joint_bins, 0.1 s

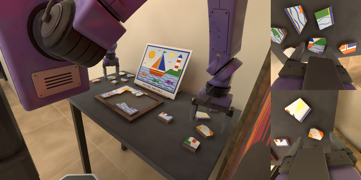R joints 146 31 -18 111 -20 -34 -6, 413 -439 846, 0 0 -100, 12 -99 0, 94. L joints 106 43 51 98 -61 -72 -43, 511 226 825, 0 0 -100, -93 37 0, 75. Torso joints 730. Base. Camera -75 -531 1179, 66 60 -44, 68 -73 2

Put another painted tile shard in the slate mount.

128 128 128 128 128 128 128 255 128 128 128 128 128 128 128 144 128 128 128 128
